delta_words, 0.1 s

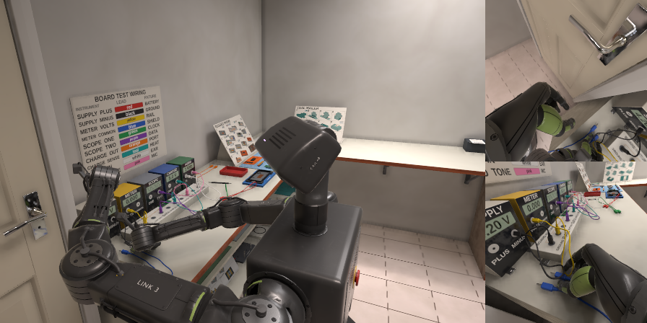R -405 650 966, -61 75 27, 39 -2 92, 10, tips 15 29 125, 15 65 125, 6 44 75, -10 40 66, -21 39 59. L -451 479 804, -6 75 66, 60 -50 63, 10, tips 15 -29 125, 15 -64 125, 7 -43 74, -10 -40 66, -21 -39 60. Base. Camera 665, -1 32 95, 100 2 0

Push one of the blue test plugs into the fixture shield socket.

R left 3 up 1 near 1 tipaway 0 open 1t498499500i500500500m500500500r500500500l500500500 L right 0 open 1t500500500i500500500m500500500r500500500l500500500 B500500500
